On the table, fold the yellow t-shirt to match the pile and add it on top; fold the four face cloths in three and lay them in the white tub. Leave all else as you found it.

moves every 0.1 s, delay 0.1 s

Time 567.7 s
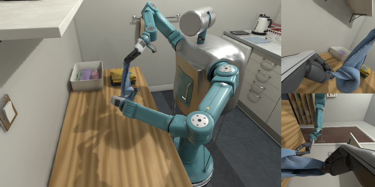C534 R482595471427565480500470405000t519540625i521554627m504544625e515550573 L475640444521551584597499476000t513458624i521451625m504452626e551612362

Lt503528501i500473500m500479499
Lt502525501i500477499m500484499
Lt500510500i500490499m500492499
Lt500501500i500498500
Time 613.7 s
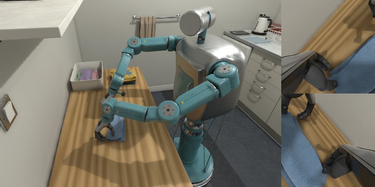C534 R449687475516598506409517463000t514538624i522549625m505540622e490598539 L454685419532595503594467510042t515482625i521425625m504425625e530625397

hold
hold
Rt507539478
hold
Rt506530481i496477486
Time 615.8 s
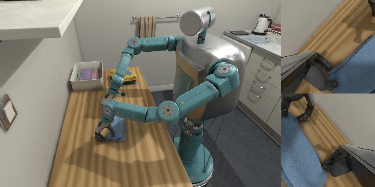C534 R449687475516599506409517463000t514547622i521544624m504543623e490598539 L454687419532595504594468509041t515482625i521425625m504425625e531626398

Lt500495500i500504500m500505500
L500501500t500497500i500504500m500505500
Lt500497500m500505500
Lt500496500i500503500m500505500
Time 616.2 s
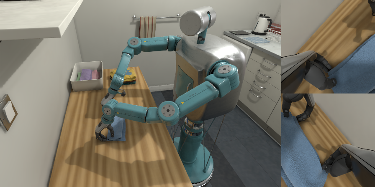C534 R449687475516599506409517463000t514547622i521544624m504543623e490598539 L454688419532595504594468509030t515476624i521431625m504431625e531626398

Li500503500m500505500
Lt500496500i500503500m500505500
Lt500496500i500503500m500505500
Lt500496500i500504500m500505500
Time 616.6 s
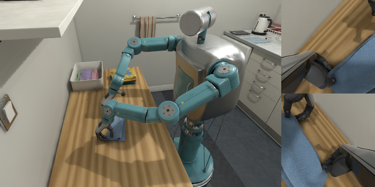C534 R449687475516599506409517463000t514547622i521544624m504543623e490598539 L454688420532595504594467509022t515473624i521434625m504437625e531626398

Lt500495500m500505500
Lt500495500i500504500m500505500
Lt500495500i500504501m500506500
Lt500494499i500504500m500506499
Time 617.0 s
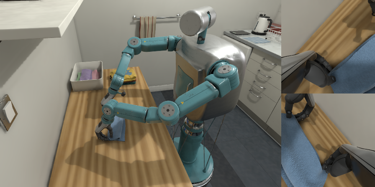C534 R449687475516599506409517463000t514547622i521544624m504543623e490598539 L454688420532595504594467509013t516469625i521438625m504443626e531626398

Lt500493499i500506499m500507499
Lt500493499i500507499m500507499
Lt500498499m500507499
Li500506500
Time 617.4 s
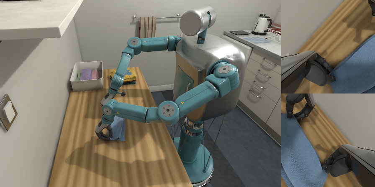C534 R449687475516599506409517463000t514547622i521544624m504543623e490598539 L454687420532595504594467509008t515468625i521442626m504447627e531626398

Lt500497499i500507499m500502498
Li500507499
Li500508498
Lt501489497i499506497m501504498
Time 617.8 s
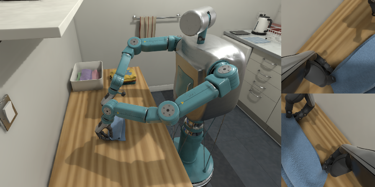C534 R449687475516599506409517463000t514547622i521544624m504543623e490598539 L454687420532595504594467509007t515470625i522446626m504449626e531626398

Lt503474491i498515493m501509496
Lt505460482i497523488m501514493
Lt506458478i496526485m501515491
Li496525486
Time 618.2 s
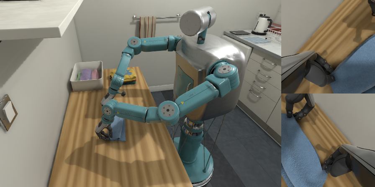C534 R449687475516599506409517463000t514547622i521544624m504543623e490598539 L454687420532595504594467509002t514467625i522450625m505450625e531626398

L500502500
L501502500t506459479i497526486m500515492
L503502500
L504502500t506459478m501516491
L504503500t507458478i497526485
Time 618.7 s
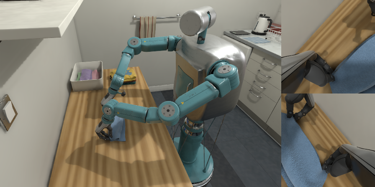C534 R449687475516599506409517463000t514547622i521544623m504543623e490598539 L455688420532595504594468509001t514466624i521451625m505450626e531626397

L504503501
L504503501m502516491
L504503501t507457478i497527485
L504503501
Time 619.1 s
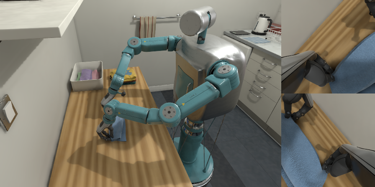C534 R449687475516599506409517463000t514547622i521544623m504543623e490598539 L456688420532595504594468509001t514466624i521451625m503451626e532627396

L504503501
Lm502516491
hold
hold
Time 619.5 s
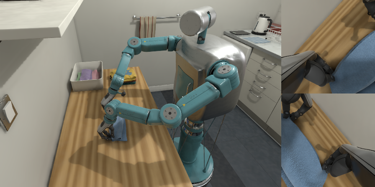C534 R449687475516599506409517463000t514547622i521544623m504543623e490598539 L457688420532595504594468509001t514467625i521451625m504451626e533628395

Lt507456477
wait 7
R500499500t506529483i496478486 L502502500
R499497500t504517491i498490494m501499497 L502501500
R498495500t502492500i501510501m500517502 L502500500
R498494499500500501500t501474503i501528503m499529504 L502499500500499501500
R499494499t501470504i499526501m499527503 L501497501
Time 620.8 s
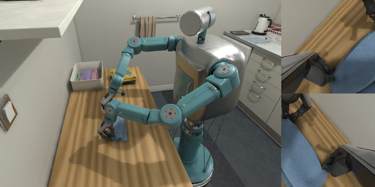C534 R449686475516599506409517463000t514548621i522548624m504547622e490598539 L458688420532595504594468509001t514467625i521451625m504451626e533628395

R499495499i499520500m500519501 L501497501
R500497500 L501496500
R500498500500500501500t500497500m501503500 L501496500500500501500
L501496501500501502500
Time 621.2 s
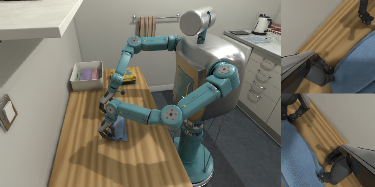C534 R449684474515599506409516463040t515519624i522574625m504574625e490596539 L458686420531595504594468510001t514467625i521451625m504451626e533628393

R500499500 L501497501
R500499500 L501496500499500502500
R500499500499500501500 L501496500
R500499500 L502496500500500502500
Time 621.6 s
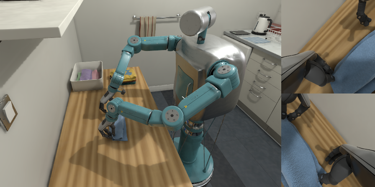C534 R449683474514599506408516463042t515519624i522575625m504575625e490596540 L458685421529596503595471510001t514467625i521451625m504451626e534628391

L502496501
L501497500500500501500
L501498500
hold
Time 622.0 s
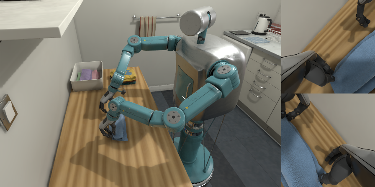C534 R449683474513599505408514463042t515519624i522575625m504575625e490596540 L459683421526596503596473510001t514467625i521451625m504451626e535628390

hold
hold
R498499500
R495498499
R493496498500500501500
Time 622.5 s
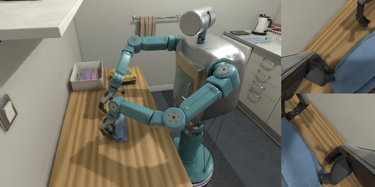C534 R448683474513599505408514463042t515519624i522575625m504575625e490596540 L459683421526596503596473510001t514467625i521451625m504451626e536629390

R493495498
R495494498
R498493499
R500492500
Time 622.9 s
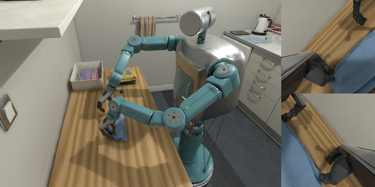C534 R446681474513599505408514463042t515519624i522575625m504575625e490596539 L459683421526596503596473510001t514467625i521451625m504451626e536628390

R502492501
R502493501
R502495501
R501497500
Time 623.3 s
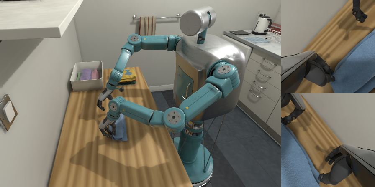C534 R446677474512599505408514463042t515519624i522575625m504575625e490594540 L459683421526596503596473510001t514467625i521451625m504451626e536628390

hold
hold
hold
R503501501500500498500t500498500i500501500m500502500e500497499
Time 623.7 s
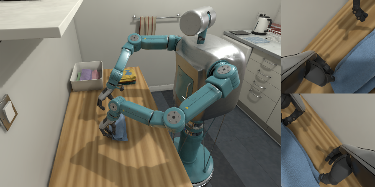C534 R446677474512599505408514463042t515519624i522575625m504575625e490593541 L459683421526596503596473510001t514467625i521451625m504451626e536628390

R506503502501500497500
R507505503502500495500
R508507503503500494500
R507508503503500493500
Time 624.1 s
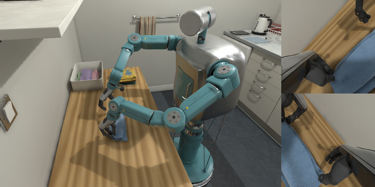C534 R449678475518598507409519463045t515517624i522576625m504577625e490593540 L459683421526596503596473510001t514467625i521451625m504451626e536628390

R506509502502500494500
R504509501501500495500
R502510500501500496500
R501511500501500498500
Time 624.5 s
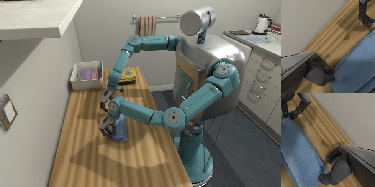C534 R451682476526596510411528464045t515517624i522576625m504577625e490595539 L459683421526596503596473510001t514467625i521451625m504451626e536628390

R501511500501500498500
R500509500
R499507500
R500504500
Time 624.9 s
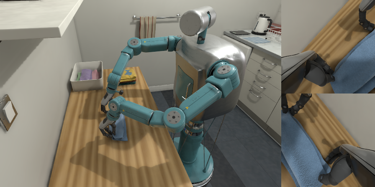C534 R452686476529595511412531464045t515517624i522576625m504577625e490599537 L459683421526596503596473510001t514467625i521451625m504451626e536628390

hold
hold
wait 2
R500501500
hold
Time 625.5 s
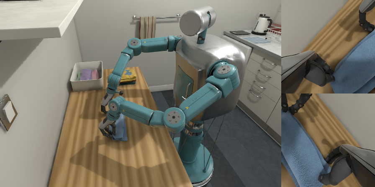C534 R452687476528595511412531464045t515517624i522576625m504577625e490599537 L459683421526596503596473510001t514467625i521451625m504451626e536628390

R500501500
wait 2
Rt500503500i499498500m500497500
Rt500506500i499495500m500495500
R500501500m500495500
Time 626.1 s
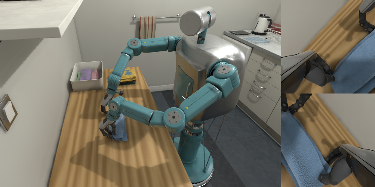C534 R452687476528595511412531464042t515518624i521575625m504575625e490600537 L459683421526596503596473510001t514467625i521451625m504451626e536628390

Rt500505500i500496500m500495500
Rt500504500i500496500m500495500
Rt500504500i500496500m500495500
Rt500504500i500496500m500495500
